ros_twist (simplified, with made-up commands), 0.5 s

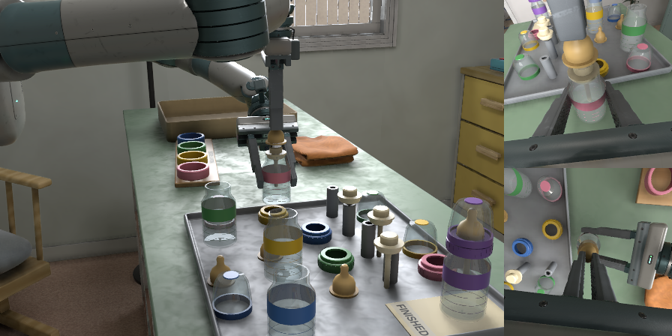R 610 -160 167, 0 -1 -100, 24 97 -1, 11. L 608 -164 50, -13 -86 -50, -99 14 0, 56. Base. Camera 260 -1221 442, 26 91 -31, 96 -28 -2

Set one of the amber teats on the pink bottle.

right_twist: {linear: {x: -0.001, y: 0.000, z: -0.025}, angular: {x: 0.00, y: 0.00, z: 0.00}}
right_gripper: {position: 0.010}
left_twist: {linear: {x: 0.000, y: 0.000, z: 0.000}, angular: {x: 0.00, y: 0.00, z: 0.00}}
left_gripper: {position: 0.050}
cmd_vel: {linear: {x: 0.000, y: 0.000}, angular: {z: 0.000}}
